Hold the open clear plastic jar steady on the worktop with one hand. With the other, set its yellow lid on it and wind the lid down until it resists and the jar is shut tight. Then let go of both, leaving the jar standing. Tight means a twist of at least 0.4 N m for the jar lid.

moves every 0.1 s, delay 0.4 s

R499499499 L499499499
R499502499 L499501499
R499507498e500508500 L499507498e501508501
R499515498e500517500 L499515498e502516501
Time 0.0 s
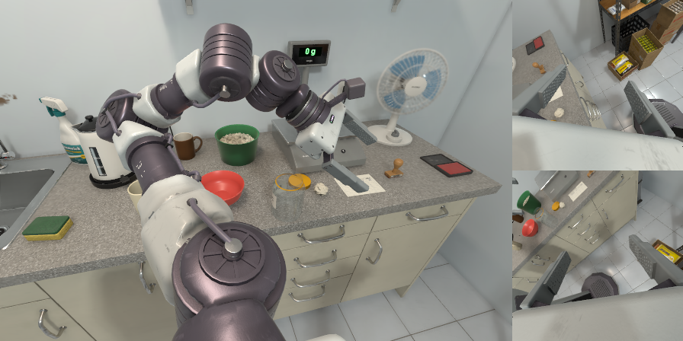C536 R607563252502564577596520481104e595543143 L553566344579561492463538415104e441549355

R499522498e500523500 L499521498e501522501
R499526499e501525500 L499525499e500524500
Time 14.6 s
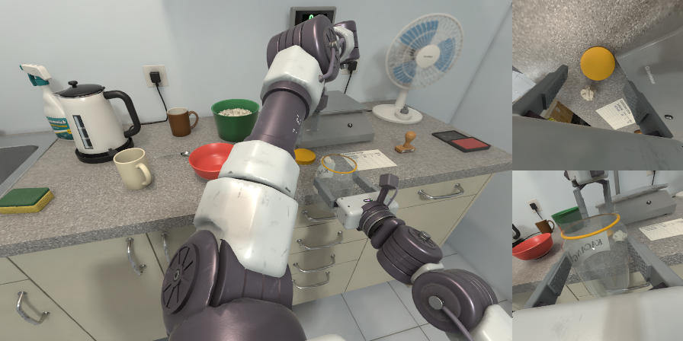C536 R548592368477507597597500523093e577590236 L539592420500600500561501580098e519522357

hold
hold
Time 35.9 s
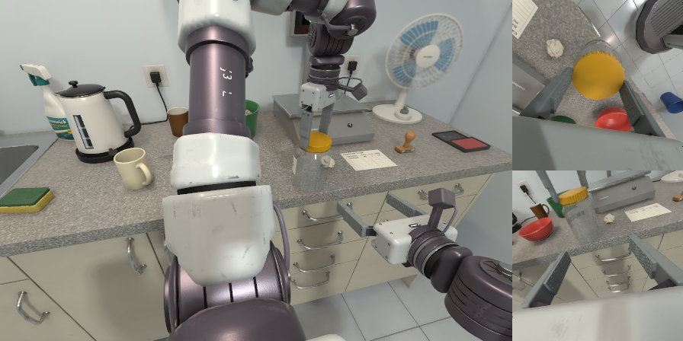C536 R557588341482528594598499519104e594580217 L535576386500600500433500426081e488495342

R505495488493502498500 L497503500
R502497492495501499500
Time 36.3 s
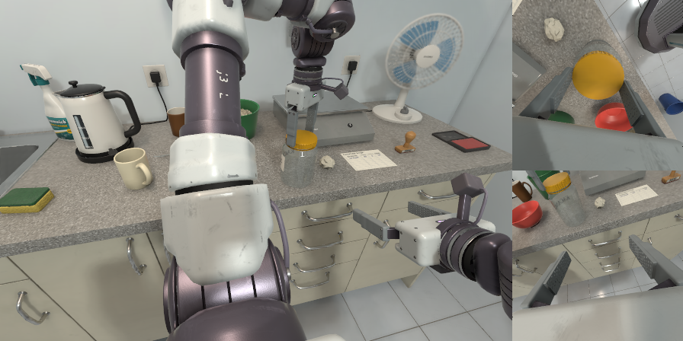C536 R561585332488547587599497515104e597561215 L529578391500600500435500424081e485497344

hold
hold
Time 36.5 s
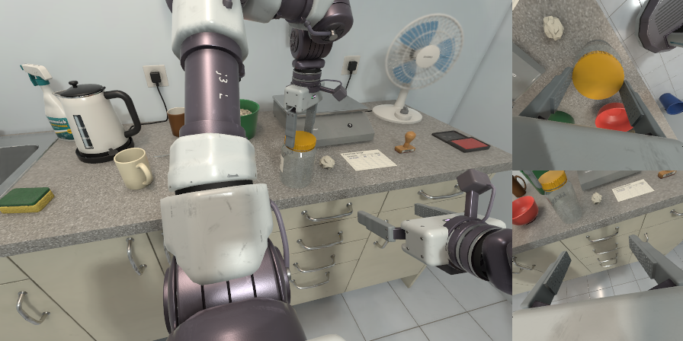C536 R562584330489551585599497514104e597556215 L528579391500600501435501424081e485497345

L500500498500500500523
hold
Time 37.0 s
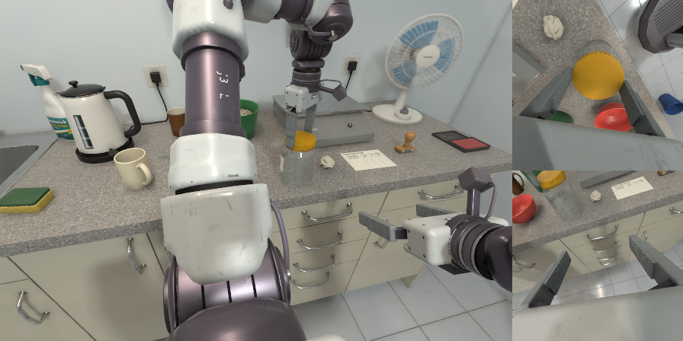C536 R562584330490553584599497514104e597554215 L528579392500600500436500423081e485497345

hold
L499493499
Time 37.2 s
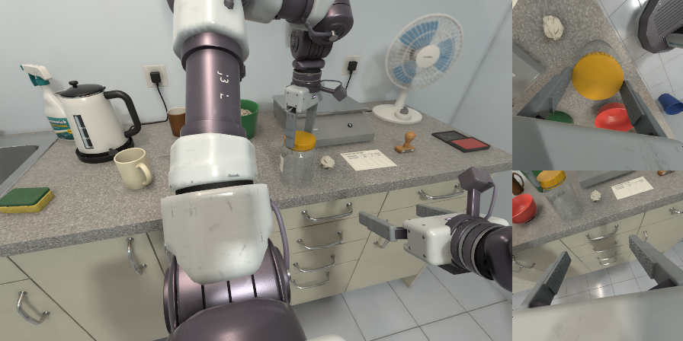C536 R562584330490553584599497514104e597554215 L528579391500600500436500423087e485497345

L499482499
L499472498501499500500
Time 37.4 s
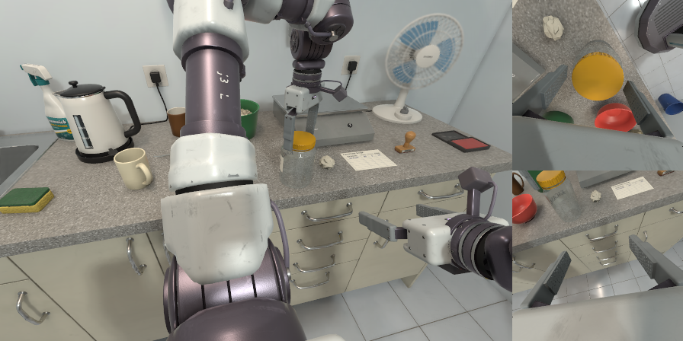C536 R562584330490553584599497514104e597554215 L528579391500600500436500423104e485497345

L498467496503498499500e505489488
L497471493506495498500
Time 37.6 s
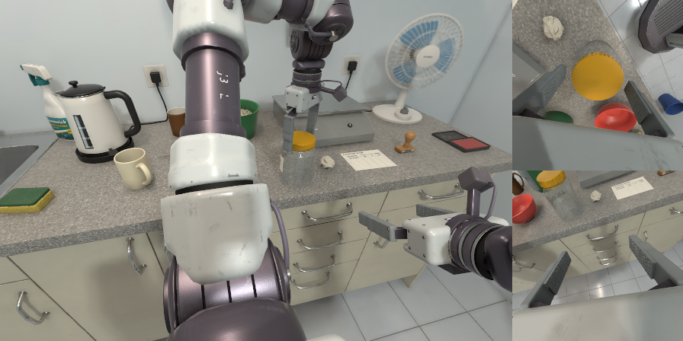C536 R562584330490553584599497514104e597554215 L528579391500600500436500423104e485497345

L496479491509491496500
L496485490511489495500
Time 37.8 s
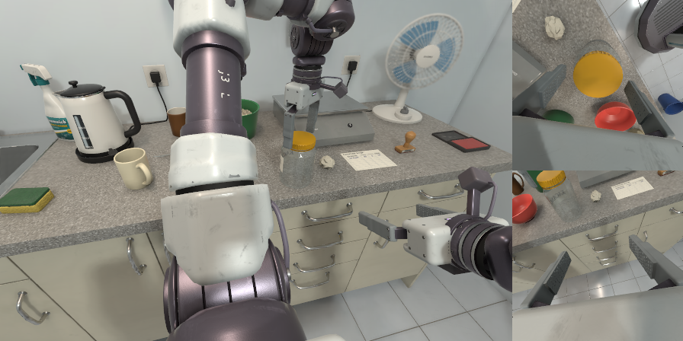C536 R562584330490553584599497514104e597554215 L528576391500600500436500423104e486496343

R499499499 L496488490512488494500
L497489490512489494500
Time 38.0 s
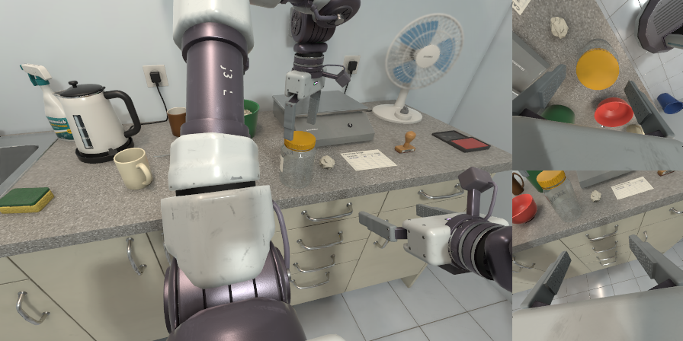C536 R562584330490553584599497514104e597554215 L528569391500600502437502422104e487493340

L497489489512489493500
L496489489511489493500
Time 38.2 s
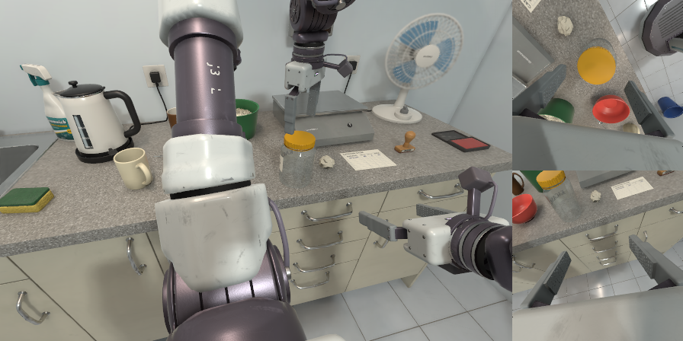C536 R562584330490553584599497514104e597554215 L527565390503600508442508419104e481491338

L496489489511489492500
L496490490510490492500
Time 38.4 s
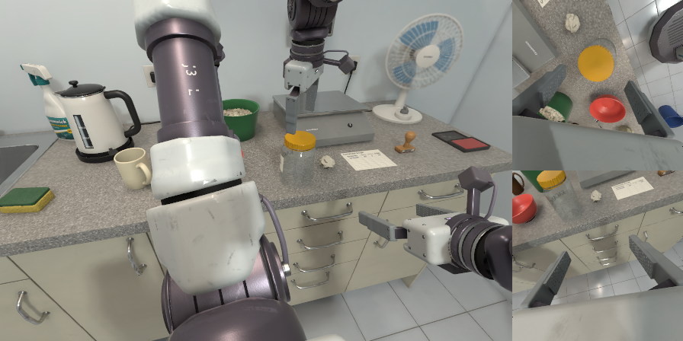C536 R562584330490553584599497514104e597554215 L527562388506598518450518415104e474491336

L496491491508492493500
L497493494506494495500
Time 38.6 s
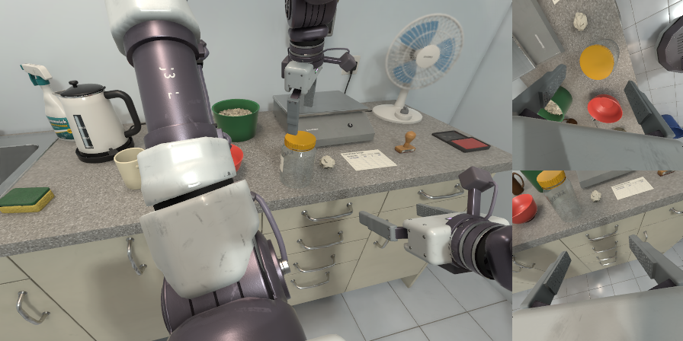C536 R563584330490553584599497514104e597554215 L526560386509596527458528414104e467492334

hold
L500499498
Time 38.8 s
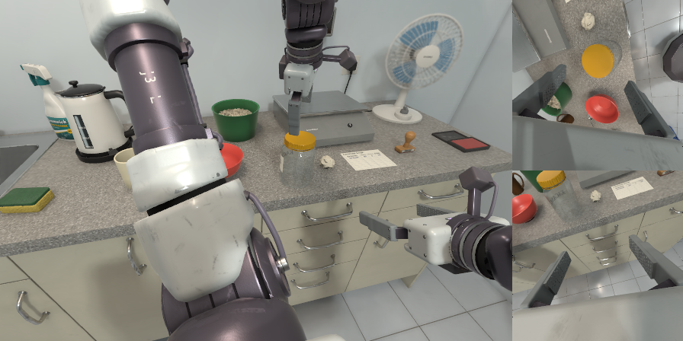C536 R563584330490553584599497514104e597554215 L526558384512593536467537413104e462492332

hold
hold
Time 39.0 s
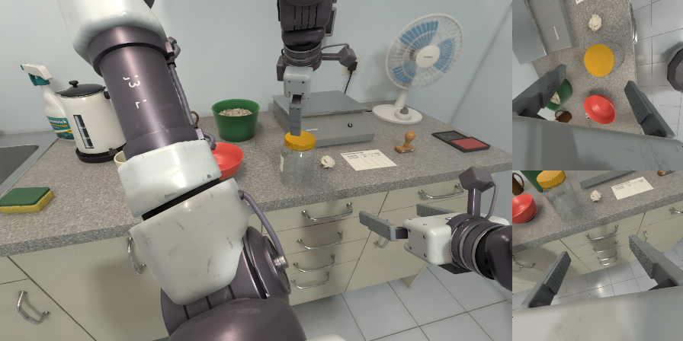C536 R563584330490553584599497514104e597554215 L525556382514590542475545414104e458493330

hold
hold
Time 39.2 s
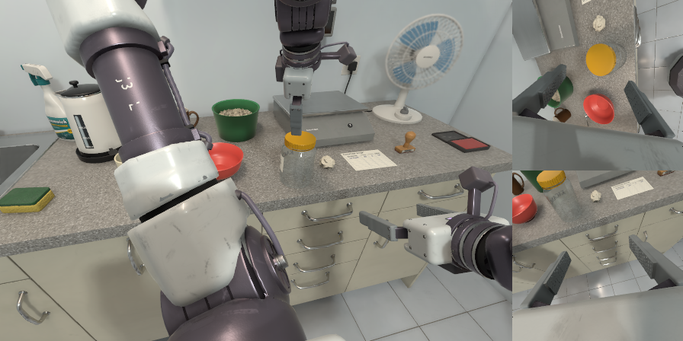C536 R563584330490553584599497514104e597554215 L525556382515588545478547415104e457493329

hold
hold
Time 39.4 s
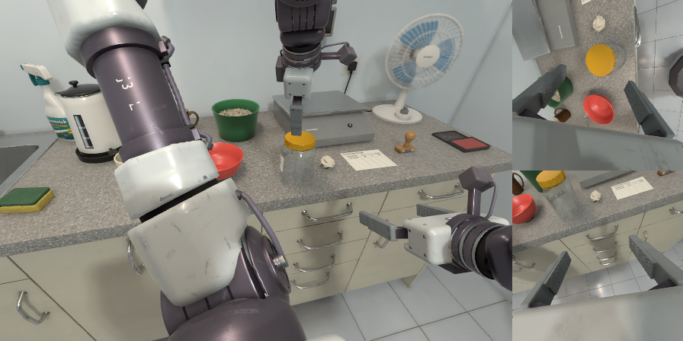C536 R563584330490553584599497514104e597554215 L525556382515588545478547415104e457493329

hold
hold
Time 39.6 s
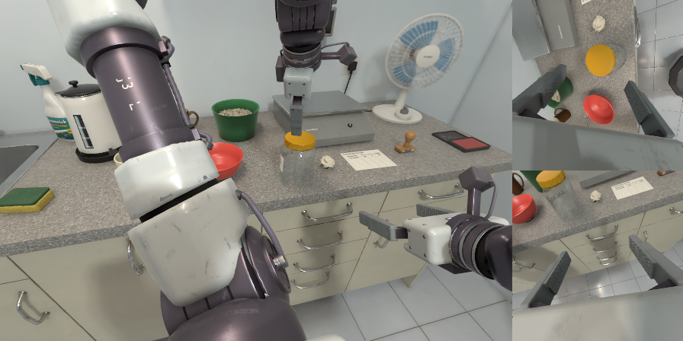C536 R563584330490553584599497514104e597554215 L525556382515588545478547415104e457493329

hold
hold
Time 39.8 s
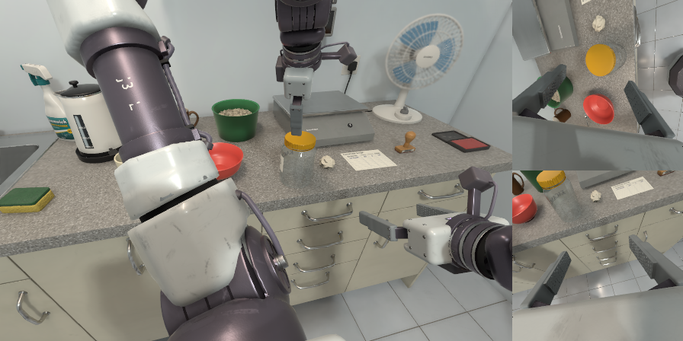C536 R563584330490553584599497514104e597554215 L525556382515588545478547415104e457493329

hold
hold
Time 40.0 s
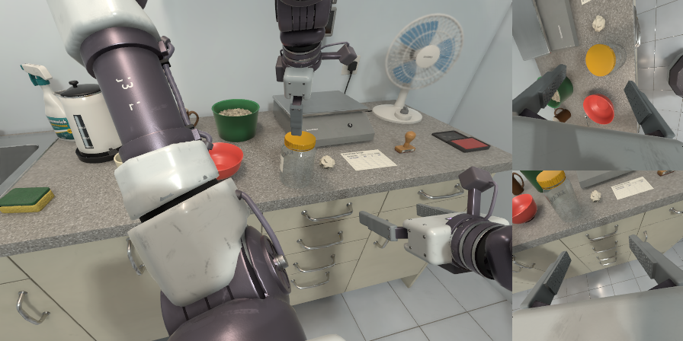C536 R563584330490553584599497514104e597554215 L525556382515588545478547415104e457493329

hold
hold
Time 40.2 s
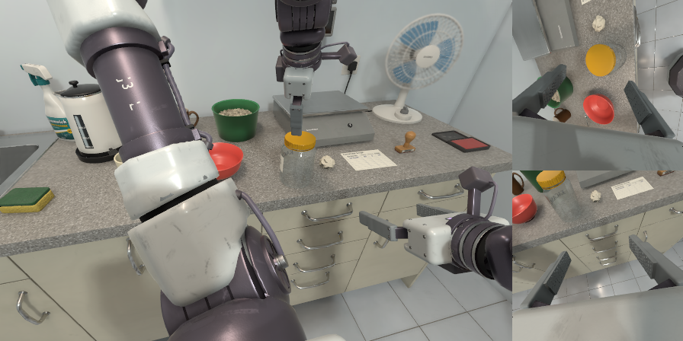C536 R563584330490553584599497514104e597554215 L525556382515588545478547415104e457493329

done
